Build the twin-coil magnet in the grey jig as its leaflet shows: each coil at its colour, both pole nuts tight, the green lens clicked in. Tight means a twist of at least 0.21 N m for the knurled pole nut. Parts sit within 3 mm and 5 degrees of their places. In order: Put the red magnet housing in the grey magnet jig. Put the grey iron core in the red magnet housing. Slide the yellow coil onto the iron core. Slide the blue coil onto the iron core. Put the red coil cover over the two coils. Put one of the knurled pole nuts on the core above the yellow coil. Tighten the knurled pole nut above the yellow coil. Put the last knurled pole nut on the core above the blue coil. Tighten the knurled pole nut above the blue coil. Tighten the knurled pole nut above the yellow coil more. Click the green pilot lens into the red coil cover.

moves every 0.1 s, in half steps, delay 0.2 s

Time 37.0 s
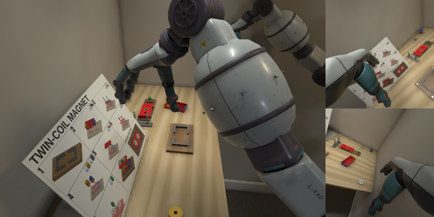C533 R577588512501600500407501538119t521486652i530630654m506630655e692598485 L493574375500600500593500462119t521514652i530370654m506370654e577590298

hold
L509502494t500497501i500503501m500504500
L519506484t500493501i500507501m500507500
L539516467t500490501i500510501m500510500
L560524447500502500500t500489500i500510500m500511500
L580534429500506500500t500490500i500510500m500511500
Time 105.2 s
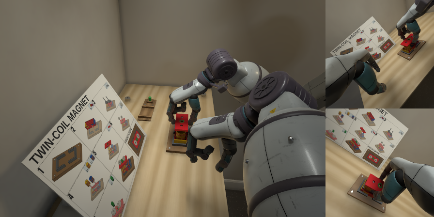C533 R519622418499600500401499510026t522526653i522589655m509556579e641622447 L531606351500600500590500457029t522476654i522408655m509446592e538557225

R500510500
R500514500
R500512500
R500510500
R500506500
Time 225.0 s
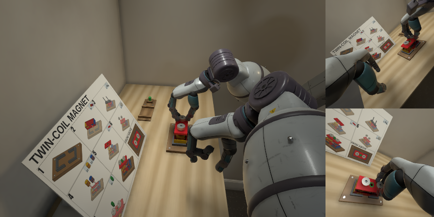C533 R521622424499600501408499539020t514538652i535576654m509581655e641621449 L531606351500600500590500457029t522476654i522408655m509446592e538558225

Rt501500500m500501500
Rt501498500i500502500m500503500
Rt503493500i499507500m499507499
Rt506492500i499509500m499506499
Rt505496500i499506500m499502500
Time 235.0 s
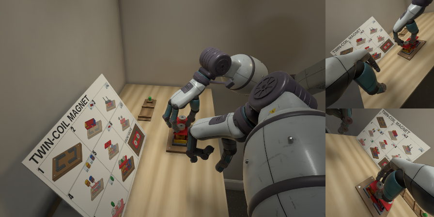C533 R519622411499600500406500465032t519532653i534585655m509585655e640611462 L531606351500600500590500457029t522476654i522408655m509446592e538558225

Rt502503500i499498500m500498500
Rt501506500i500495500m500495500
Rt501507500i500495500m500492500
Rt500504500i500494500m500495500
Rt500501500i500499500m500499500
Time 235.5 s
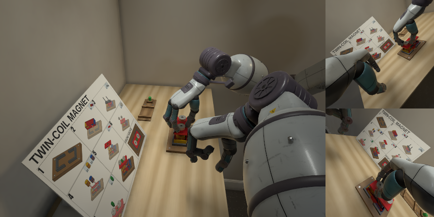C533 R519622411500600500406500465023t521537653i534580655m509581655e640611462 L531606351500600500590500457029t522476654i522408655m509446592e538558225

Rt501512496i499494498m500494497
Rt502524492i498489496m499489495
Rt503532488i498485495m499484493
Rt503525492i498488496m499488495
Rt502521494i498490497m500489496
Ri498490497
R500500500500508500500
R500500500500518500500
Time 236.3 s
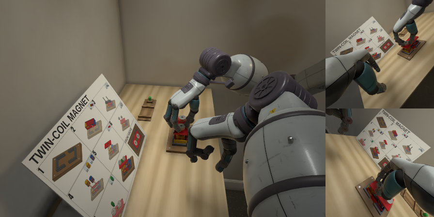C533 R519622411499600500406500465019t521539653i533578654m508579655e640611462 L531606351500600500590500457029t522476654i522408655m509446592e538558225

R500500500500534500500
R500500500500546500500t504523492i499489497m499488495
R499500497500552500500t506526491i498488496m499486494
R499500497502550501500t508529490i498487496m499484493
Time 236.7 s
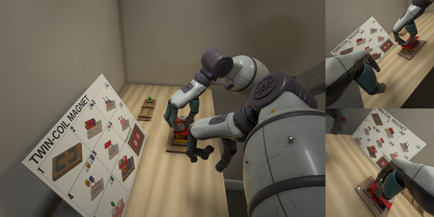C533 R519622411499600500402499482019t518539653i534578654m509580655e640615457 L531606351500600500590500457029t522476654i522408655m509446592e538558225

R498500499502540501500t510530488i497487495m500483492
R500498500503528499500t511530489
R500500500503516499500
hold
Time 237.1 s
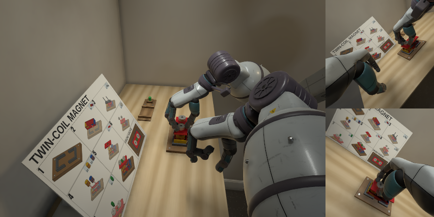C533 R519622410499600500401499513017t519540652i535575654m509581655e639620450 L531606351500600500590500457029t522476654i522408655m509446592e538558225

R501500503
R501500503500500500500
hold
R500500500t509529489m498481492
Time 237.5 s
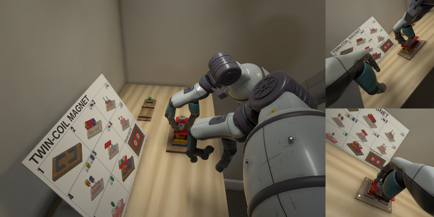C533 R519622410499600501401499517017t519540653i535575653m509581655e638620449 L531606351500600500590500457029t522476654i522408655m509446592e538558225

hold
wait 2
R500500504500490500500t508525491i498491497m500484493
R500500504500478500500t503511497i499496499m500493498
R499498506500462500500t499500500i500501500m500500501
